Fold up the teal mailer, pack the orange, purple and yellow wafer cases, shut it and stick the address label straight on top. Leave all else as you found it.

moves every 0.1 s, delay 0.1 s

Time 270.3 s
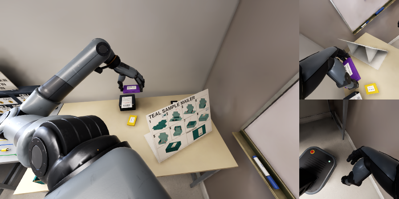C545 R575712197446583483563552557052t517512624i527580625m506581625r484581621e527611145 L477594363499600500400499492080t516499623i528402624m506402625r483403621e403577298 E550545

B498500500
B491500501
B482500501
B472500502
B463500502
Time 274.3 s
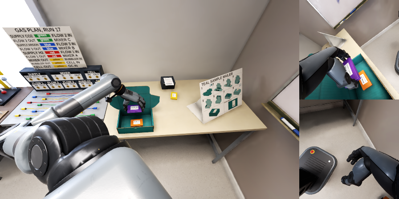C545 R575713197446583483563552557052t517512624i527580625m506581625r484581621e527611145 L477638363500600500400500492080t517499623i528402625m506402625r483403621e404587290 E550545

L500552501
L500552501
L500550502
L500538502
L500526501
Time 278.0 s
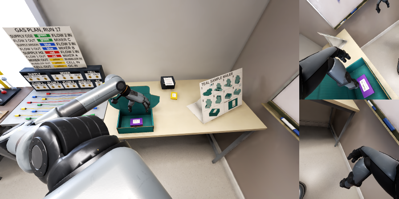C545 R618671238487599490575516564075t516501624i528592625m506593625r483593621e546621161 L485630360500600500400500490077t517500624i528406625m506406625r483409621e405586292 E550545

R513456521503500496500t500494500i501505500m500506500r500505500 L510483499500499500500i500504500m500505500
R511454520503500497500t500497500i500503500m500503500r500503500 L510484499t500498500i500504500m500505500
R510453519503500496500t500495500i501506500m500506500r499506500 L506490499t500498500i500504500
R509452519503500496500t500497500i500503500m500503500r500503500 Lt500498500
R509452519502500497500t500495499i501505499m500506500r499506500 Lt500498500
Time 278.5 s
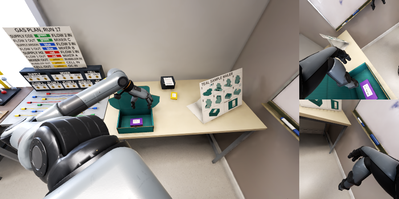C545 R624646249495600496577507564090t517493624i528600625m506600625r483600621e556622168 L489624360500600500401500489068t517496624i527413625m506413625r484412621e405585295 E550545

R509452519502500497500i500502499m500503500r500503500 Lt500498500
R509452519503500497500t500494498i501505498m500506500r499506500 Lt500500499m500501500
R509455518503500497500 Lt500495500i500504500m500502500
R505472511 Lt500499500i500500499m500499500
Li500499500m500499500
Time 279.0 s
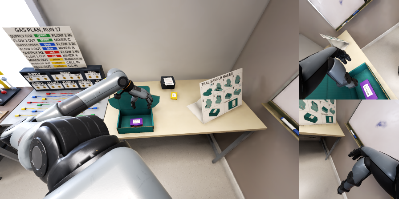C545 R629623258500600500577500564096t516487622i529605623m506606625r482607621e566621177 L489624360500600500401500489063t517493624i527415625m506414625r484412621e405585295 E550545

hold
R500500499
hold
hold
hold
hold
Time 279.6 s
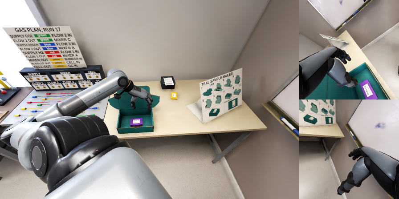C545 R629623259500600500577500564096t516487622i529606623m506607625r482607621e568620178 L489624360500600500401500489065t517494624i527413625m506413625r484412621e405585295 E550545

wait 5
B500500501
B500500506
B500500515
R500500500 B500500527
R499500501 L499500501 B500500537
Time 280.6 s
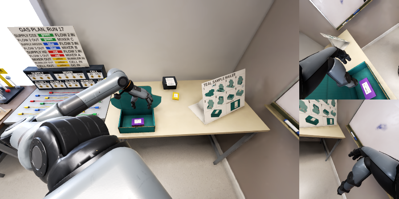C545 R629623259500600500577500564096t516487622i529606623m506607625r482607621e567620178 L489624360500600500401500489065t517494624i527413625m506413625r484412621e406585296 E550545

L498500501 B500500545
R499500501500499500500 B500500553
R500500501 B500500561
L499500499 B500500567
B500500572
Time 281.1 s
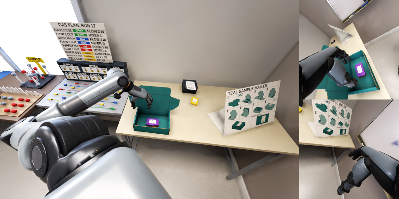C545 R629623259500600500576500565096t516487622i529606623m506607625r482607621e567620176 L489624360500600500401500489065t517494624i527413625m506413625r484412621e407585297 E550545

B500500576
R499499501 L499500500500499500500 B500500580
B500500581
B500500582
B500500581
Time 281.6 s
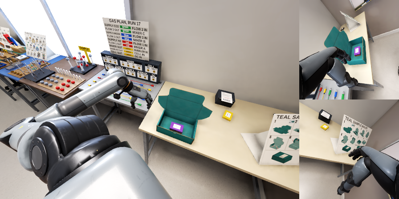C545 R628623259500600500576500565096t516487622i529606623m506607625r482607621e567620176 L489624360500600500401500489065t517494624i527413625m506413625r484412621e407585297 E550545

B500500579
R500500499 B500500574
B500500569
B500500563
B500500556
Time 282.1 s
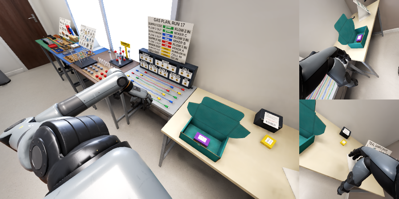C545 R628623259500600500576500565096t516487622i529606623m506607625r482607621e567620177 L489624360500600500401500489065t517494624i527413625m506413625r484412621e407585296 E550545

L501500500 B500500547
R501500499 B500500538
L502499500 B500500529
B500500520
R500500499 L501500499500501500500 B500500509
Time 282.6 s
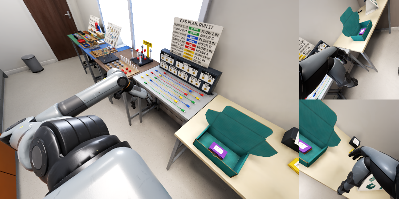C545 R629623259500600500576500565096t516487622i529606623m506607625r482607621e568620178 L489624360500600500401500489065t517494624i527413625m506413625r484412621e405585294 E550545

R500500498 L501500499 B506500502
B519500499
B535500499
B546500499
B552500499
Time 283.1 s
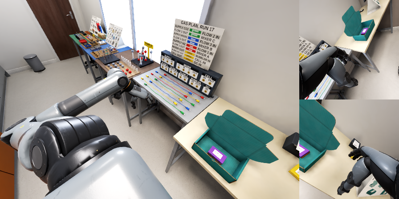C545 R629622259500600500576500565096t516487622i529606623m506607625r482607621e569620179 L490623360500600500401500489065t517494624i527413625m506413625r484412621e406585296 E550545

B550500500
B540500500
B525500500
hold
hold
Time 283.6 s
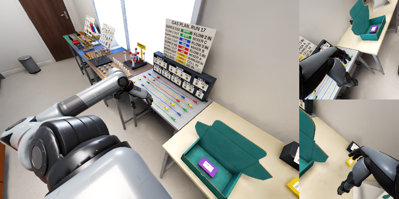C545 R628623258499600499576501565096t516487622i529606623m506607625r482607621e566620177 L489624360499600499401499489065t517494624i527413625m506413625r484412621e403585293 E550545

hold
hold
hold
hold
hold
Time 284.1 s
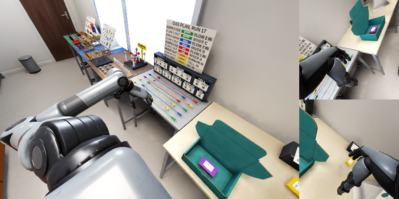C545 R628623258500600500576500565096t516487622i529606623m506607625r482607621e567620178 L489624360500600500401500489065t517494624i527413625m506413625r484412621e405585294 E550545

hold
R499499499
hold
hold
E497500
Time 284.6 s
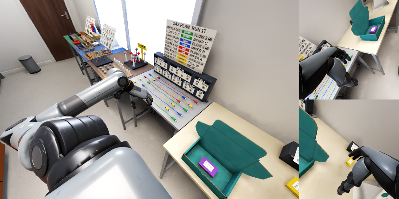C545 R629623259500600500576500565096t516487622i529606623m506607625r482607621e568620178 L489624360500600500401500489065t517494624i527413625m506413625r484412621e405585295 E550545

E480504
E450510
E416517
E388522
E372525
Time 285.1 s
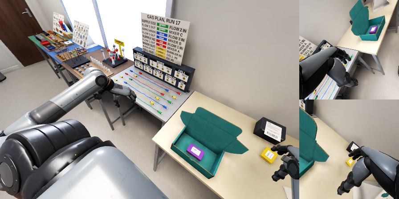C548 R618622288500600500559500580096t516487622i529606623m506607625r482607621e578619196 L459623355500600500406500467065t517494624i527413625m506413625r484412621e393584272 E537548

E371526
E387523
E418517
hold
hold
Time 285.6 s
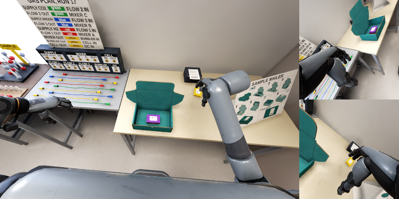C555 R565619346500600500504500600096t516487622i529606623m506607625r482607621e583617247 L396620311500600500441500419065t517494624i527413625m506413625r484412621e387582205 E502555

hold
hold
hold
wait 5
R500502500 L500502500
R500508499e500508500 L500508500e500508500
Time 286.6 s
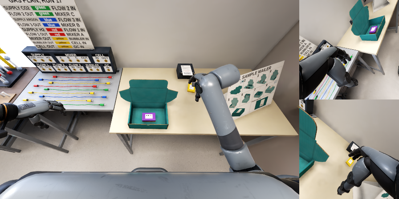C555 R560619348500600500500500600096t516487622i529606623m506607625r482607621e582617250 L393620307500600500444500417065t517494624i527413625m506413625r484412621e389582201 E500555

R500516499e500517500 L500516500e500517500
R500523500e500522499 L500523500e500522500
R500526501e500522498 L500526500e501522500
R500524500e500521498 L500524500e501522500
R500521500e500520500 L500521500e500521500
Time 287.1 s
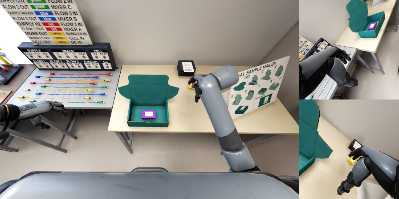C555 R560621348500600500500500600096t516487622i529606623m506607625r482607621e583616249 L393622307500600500444500417065t517494624i527413625m506413625r484412621e389581200 E500555

R500519500e500520500 L500519500e500520500
R500518500e500520501 L501518500e500519500
R500513500e500519503 L501513500e499518500
R501506500e500511503 L500506500e499511500
hold
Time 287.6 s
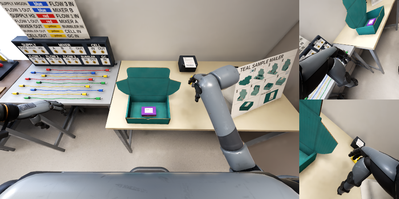C555 R560620348500600500500500600096t516487622i529606623m506607625r482607621e582616250 L393620307500600500444500417065t517494624i527413625m506413625r484412621e389581200 E500555

hold
hold
hold
hold
hold
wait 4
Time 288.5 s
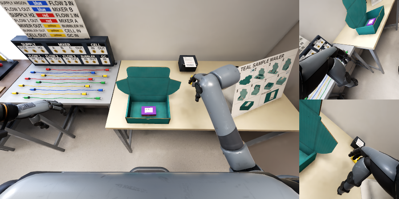C555 R560620348500600500500500600096t516487622i529606623m506607625r482607621e582617250 L393620307500600500444500417065t517494624i527413625m506413625r484412621e389582201 E500555

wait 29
R508503521500504500500
R517507543500508500500
R521510552500509500500
R522510552500509500500
R522509551501509500500
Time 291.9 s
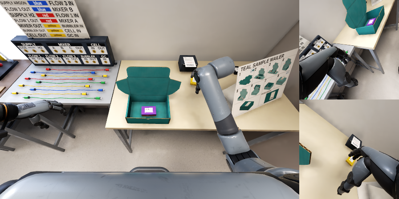C555 R567623365500600499510501599096t516487622i529606623m506607625r482607621e582614260 L393620307500600500444500417065t517494624i527413625m506413625r484412621e389582200 E500555

R521508550501509499500
R521508550501509499500
R520508547501509499500
R513505530
hold
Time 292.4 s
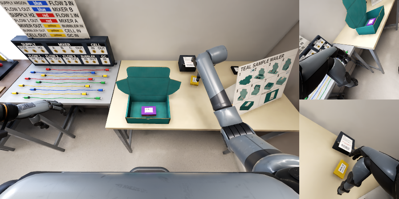C555 R578627392500600498526502597096t516487622i529606623m506607625r482607621e578603282 L393620307500600500444500417065t517494624i527413625m506413625r484412621e389582200 E500555

hold
hold
R500500500501501500500
hold
R500501501500500500500
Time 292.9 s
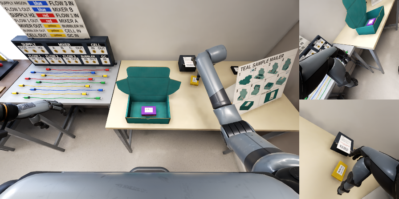C555 R578627392500600500527500596096t516487622i529606623m506607625r482607621e578603282 L393620307500600500444500417065t517494624i527413625m506413625r484412621e389582201 E500555

hold
hold
hold
hold
hold
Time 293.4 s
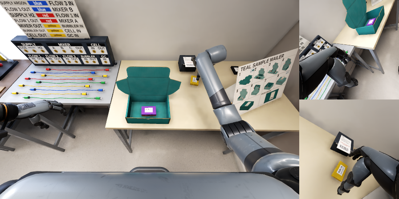C555 R578627392500600500527500596096t516487622i529606623m506607625r482607621e578603282 L393620307500600500444500417065t517494624i527413625m506413625r484412621e389582201 E500555

hold
hold
hold
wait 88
R500503500
R499518501
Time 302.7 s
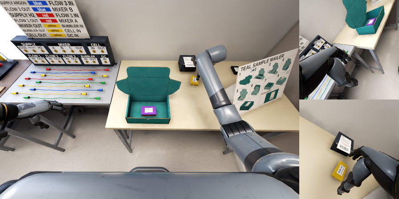C555 R578628392500600500527500596096t516487622i529606623m506607625r482607621e578603282 L393620307500600500444500417065t517494624i527413625m506413625r484412621e389582201 E500555

R497533502
R498534504
R500528506501501500500
R501520507
R502515507
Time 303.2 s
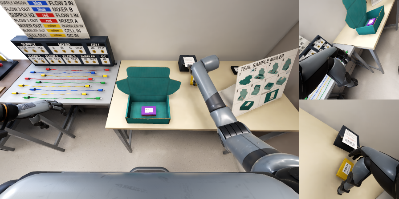C555 R578642394500600500527500596096t516487622i529606623m506607625r482607621e576605281 L393620307500600500444500417065t517494624i527413625m506413625r484412621e389582200 E500555

R502512507
R502510507
R502509506
R501510504
R500510503
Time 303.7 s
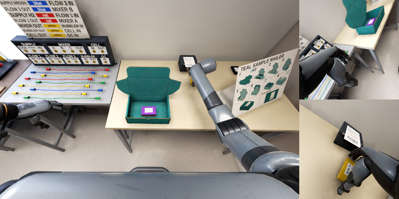C555 R579648398500600500527500596096t516487622i529606623m506607625r482607621e575603284 L393620307500600500444500417065t517494624i527413625m506413625r484412621e389582200 E500555

R500509503
hold
R501502500
hold
hold
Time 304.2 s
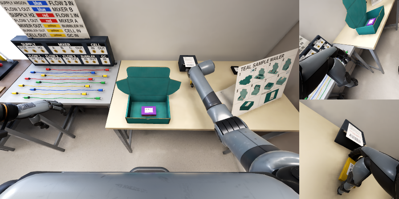C555 R579651399500600501527499596096t516487622i529606623m506607625r482607621e574602285 L393620307500600500444500417065t517494624i527413625m506413625r484412621e389582201 E500555

hold
R500500500
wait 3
R500501500t500511502i499490502m500496500r500496500
Rt500517502i499485502m500490500r501491500
Rt500517501i498484501m500488500r501488500
Rt500509500i499489500m500487500r501489500
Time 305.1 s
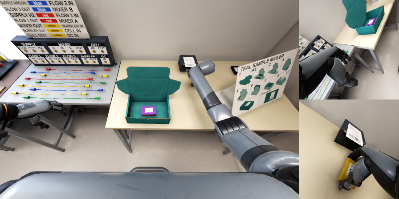C555 R579651399500600501527499596083t516498623i528595624m506600624r483598621e574602285 L393620307500600500444500417065t517494624i527413625m506413625r484412621e389582201 E500555

Rt501499500i500501500m500487500r501488500
Rt500507501i500495501m500500501r500499500
Rt499516501i499492501r500499500
Rt499524500i499489501m500501500
R500502500m500498500
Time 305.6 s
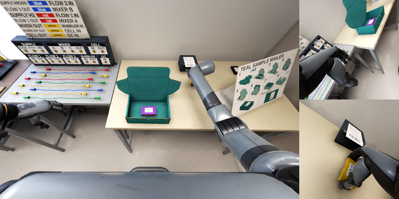C555 R579651399500600501527499596080t516499623i528595624m506597625r483596621e574603285 L393620307500600500444500417065t517494624i527413625m506413625r484412621e389582201 E500555

Rm500497500
Ri499488501r500496501
Rt502520501
hold
R500499499
R499495496499499501500
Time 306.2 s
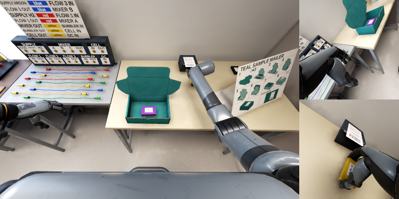C555 R579651399500600501527499596080t516500623i528595624m506597624r483597621e574603285 L393620307500600500444500417065t517494624i527413625m506413625r484412621e389582201 E500555

R499489492
R498482489
R497479486
R496476485
R494474485
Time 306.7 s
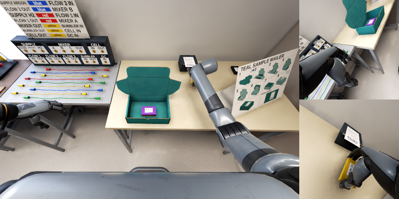C555 R577644393500600500527500596080t516500623i528595624m506597624r483597621e576606279 L393620307500600500444500417065t517494624i527413625m506413625r484412621e389582201 E500555

R491469487
R488463488
R486461488
R486465490
R492479495
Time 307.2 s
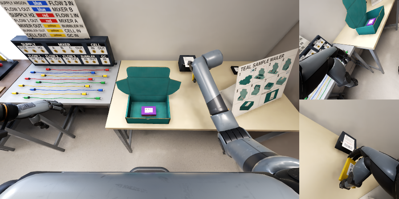C555 R572627387500600501527499596080t516500623i528595624m506597624r483597621e576607278 L393620307500600500444500417065t517494624i527413625m506413625r484412621e389582201 E500555

hold
R500500500
hold
B498500500
B488500500
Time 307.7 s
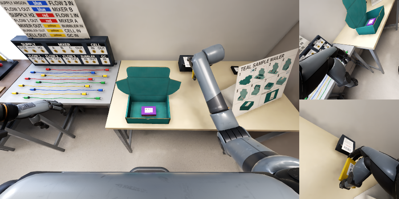C555 R570622385500600500527500596080t516500623i528595624m506597624r483597621e576607278 L393620307500600500444500417065t517494624i527413625m506413625r484412621e388582200 E500555

B473500500
B459500500
B450500500
B448500500
B455500500
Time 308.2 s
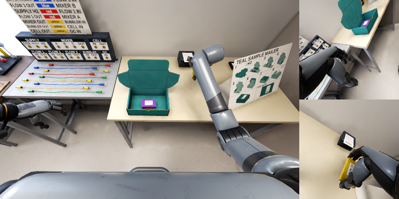C555 R570622385500600500527500596080t516500623i528595624m506597624r483597621e576607278 L393620307500600500444500417065t517494624i527413625m506413625r484412621e388582200 E500555

B467500500
B483500500
hold
hold
hold
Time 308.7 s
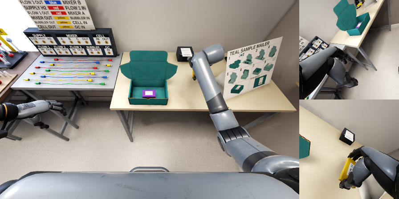C555 R570622385500600500527500596080t516500623i528595624m506597624r483597621e576607279 L393620307500600500444500417065t517494624i527413625m506413625r484412621e389582201 E500555

hold
hold
hold
hold
hold
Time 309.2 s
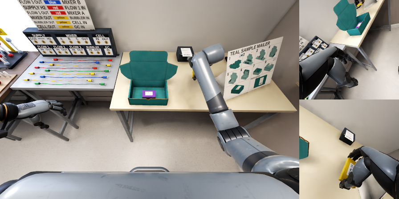C555 R570622385500600500527500596080t516500623i528595624m506597624r483597621e576607279 L393620307500600500444500417065t517494624i527413625m506413625r484412621e389582201 E500555

hold
R495499490500492500500 L507500504501504501500m500501500r500501500
R489498481500484500500 L514500510502507501500t500499500i500501500r500502500
R487498478500481500500 L516499512503508501500t500493500i500503500m500502500
R488498479500481500500 L516499512503509501500t500497500m500502500r500503500
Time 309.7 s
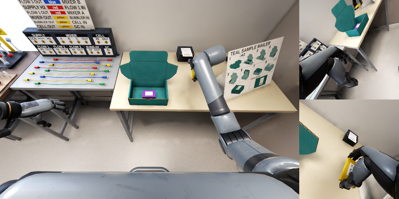C555 R568622381500600500515500599080t516500623i528595624m506597624r483597621e578609275 L396620309499600501440500420064t517494624i527413625m506413625r484413621e388582203 E500555

R488499479500481500500 L517500513503509501500t500497500
R487499479500481500500 L516500513503508501500t500500499i500501500m500502500
R487498478499481500500 L516500512503508501500t500498500i500501500m500501500
R486498479499481501500 L516500512503509501500t500493500i500504500m500503500r500502500
R485499481500481501500 L516500512503509501500t500499500i500500499m500501500
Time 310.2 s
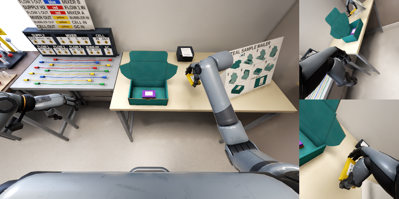C555 R561621370501600500480500598080t516500623i528595624m506597624r483597621e582611267 L404620316497600507428503431057t517489624i527416625m506416625r484416621e385583210 E500555

R484499483500481500500 L516500512502508501500t500495500i500502500m500502500r500502500
R482499485499481500500 L516500512502508502500t500503500
R479500487499481501500 L515500512503509501500t500501500i500502500m500502500r500502500
R476500490500481501500 L515499513503509501500
R473500492500481500500 L516500513503508501500i500502500m500502500r500502500
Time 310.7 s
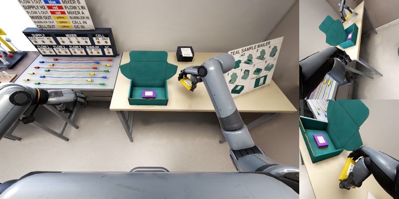C555 R551621361500600500447500585080t516500623i528595624m506597624r483597621e585611264 L413620323496599512417503444052t517486624i527419625m506418625r484418621e382583219 E500555

R471501495500481500500 L516500512503508501500t500496500i500502500
R470502497499482500500 L516500512503509501500t500498500m500502500r500502500
R468501499499482500500 L516500512503509501500t500496500i500502500
R467501500500481501500 L516500512503508501500t500499500m500502500r500502500
R467501500500481501500 L516500512503508501500t500496500i500502500
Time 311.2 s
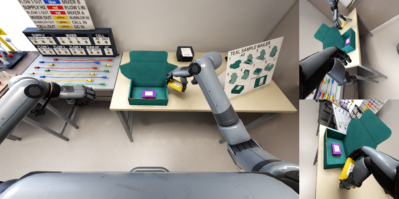C555 R534622358501600500418501558080t516500623i528595624m506597624r483597621e582609271 L422620331496598518409504460046t517484624i526422625m506421625r485421621e380583230 E500555

R467502499500482500500 L516499512503509501500t500499500m500502500r500502500
R467502499500482500500 L516499512502509501500t500497500i500502500
R466502500500481501500 L516500512502509501500t500501500m500502500r500502500
R464507501500481501500 L516500513503508501500
R464515503500482500500 L516500513503508501500t500500499i500502500m500502500r500502500
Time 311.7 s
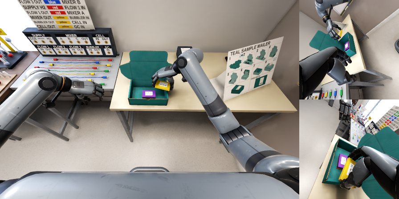C555 R515623358500600500403500525080t516500623i528595624m506597624r483597621e575605282 L431620338497597523403503476042t517482624i526424625m506423625r485423621e381584241 E500555

R465527505500486500500 L515500512503509501500t500496500
R469537507500491501500 L515500512503509501500t500498500i500502500m500502500
R479535506 L516500512503508501500t500496500i500502500r500501500
R489525504501498500500 L517499512503508501500t500499500m500502500r500502500
R497517502 L517499512503509501500t500497500i500502500
